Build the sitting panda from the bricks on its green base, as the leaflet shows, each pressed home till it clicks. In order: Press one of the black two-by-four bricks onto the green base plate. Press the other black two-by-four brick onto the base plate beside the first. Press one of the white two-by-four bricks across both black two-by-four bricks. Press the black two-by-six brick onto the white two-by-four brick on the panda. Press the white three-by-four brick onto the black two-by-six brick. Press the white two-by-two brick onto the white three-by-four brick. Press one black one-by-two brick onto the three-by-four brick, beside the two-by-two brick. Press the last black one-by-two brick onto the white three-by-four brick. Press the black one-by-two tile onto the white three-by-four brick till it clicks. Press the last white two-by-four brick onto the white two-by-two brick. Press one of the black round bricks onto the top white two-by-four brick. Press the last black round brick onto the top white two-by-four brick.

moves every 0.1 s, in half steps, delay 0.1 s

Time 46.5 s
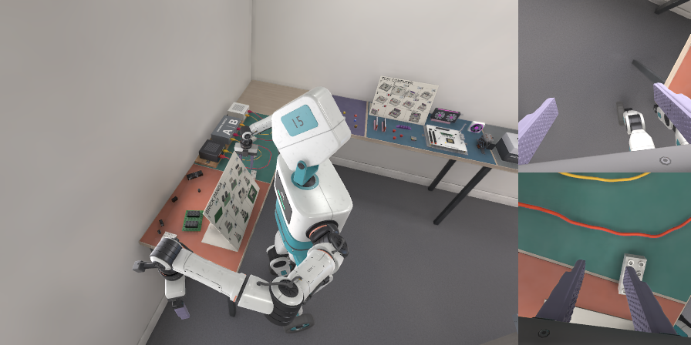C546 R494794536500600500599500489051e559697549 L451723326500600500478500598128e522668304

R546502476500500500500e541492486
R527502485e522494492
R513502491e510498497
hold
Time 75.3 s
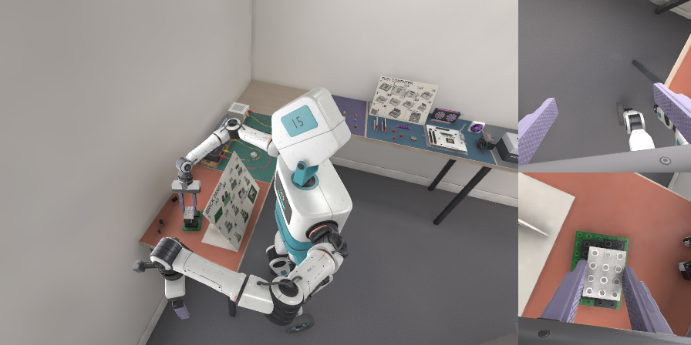C546 R423787447500594467400500499046e477706518 L451723326500600500478500598128e522668304

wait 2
R500500500500500500517
R500502500
hold
R500502500
hold
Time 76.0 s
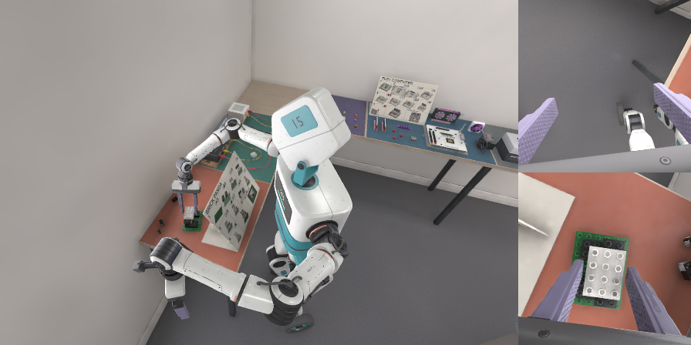C546 R423788447500594467400500499063e477706518 L451723326500600500478500598128e522668304

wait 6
R500502500
hold
hold
hold
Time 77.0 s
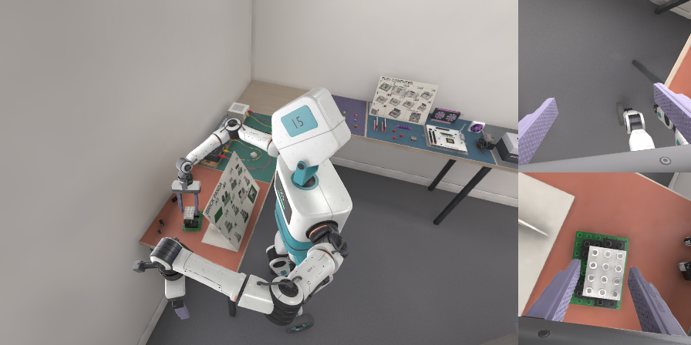C546 R423788447500594467400500499063e477706518 L451723326500600500478500598128e522668304

R500484500
R500468500
R500454500
R501448504
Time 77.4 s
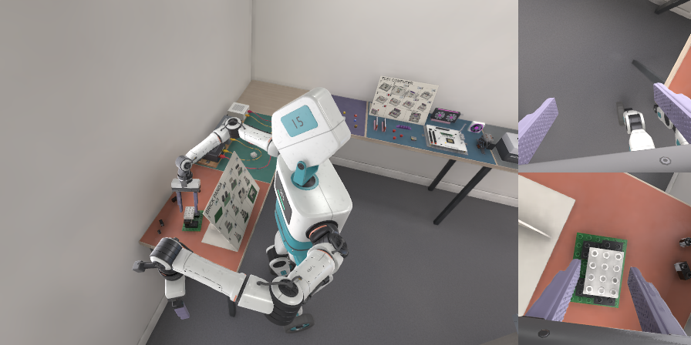C546 R423783447500594467400500498063e478705518 L451723326500600500478500598128e522668304

R504452523
R512464545502498499488
R519470571500498497500
R525472590499500496500e547490552
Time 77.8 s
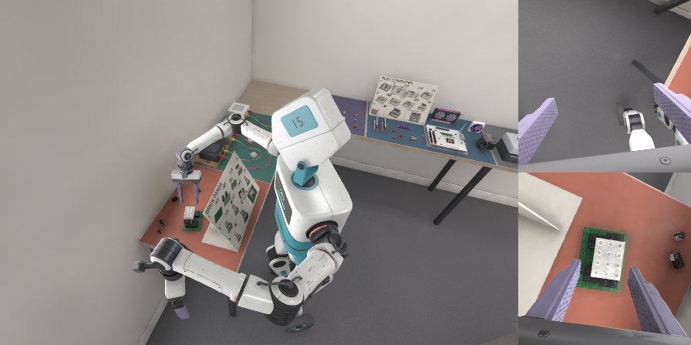C546 R424774454501595467400500498063e481701522 L451723326500600500478500598128e522668304

R531476597500500494500e553490552
R535482599502500493500e549496545
R537488598502502490500e551498541
R541490597504506489500
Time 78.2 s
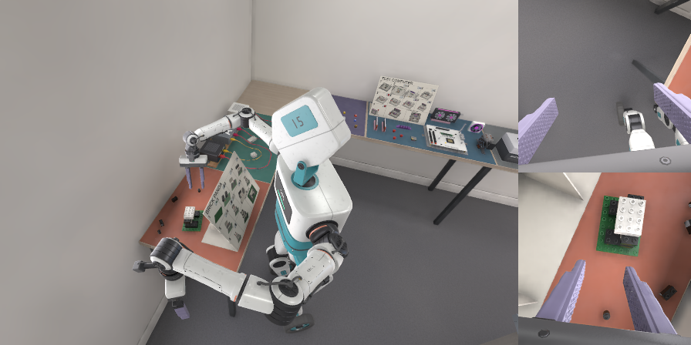C546 R431769476504594467400504498051e492700534 L451723326500600500478500598128e522668304

R545494598507512486500
R547498597511520485500
R548502596514524485500
R553506595512524487500
